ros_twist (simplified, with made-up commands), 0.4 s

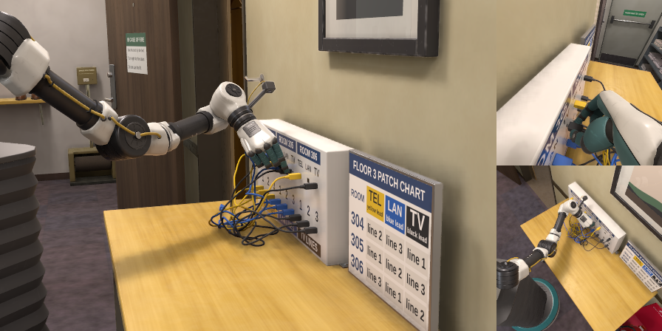R 535 -521 174, 35 -38 -86, -74 -67 0, 2, tips 16 35 124, 16 59 125, 7 45 62, -10 43 56, -22 42 51. Base. Camera -886 -1275 496, 84 50 -19, 51 -86 -2

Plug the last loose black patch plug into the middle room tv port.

twist: {linear: {x: -0.006, y: 0.001, z: 0.000}, angular: {x: 0.01, y: 0.00, z: -0.02}}
gripper: {position: 0.001}
thumb: {thumb_x: -0.014, thumb_y: -0.066, thumb_z: 0.027}
index: {index_x: -0.013, index_y: 0.069, index_z: 0.032}
middle: {middle_x: 0.000, middle_y: 0.000, middle_z: 0.000}
ring: {ring_x: 0.000, ring_y: 0.000, ring_z: 0.000}
little: {little_x: 0.000, little_y: 0.000, little_z: 0.000}
cmd_vel: {linear: {x: 0.000, y: 0.000}, angular: {z: 0.000}}
